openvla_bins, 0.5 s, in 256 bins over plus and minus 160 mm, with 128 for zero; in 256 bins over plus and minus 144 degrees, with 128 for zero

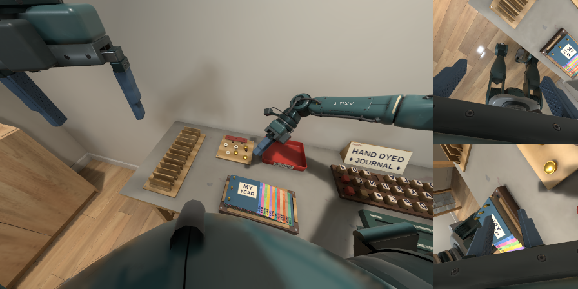R 154 27 536, -60 74 30, 52 8 85, 36. L -184 -48 224, 0 69 73, 99 -10 10, 110. Base. Head -8 47. Camera 529, 0 -69 -73

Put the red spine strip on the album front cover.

117 101 165 139 128 113 83 128 128 128 128 128 128 255 128 128 128 128 128
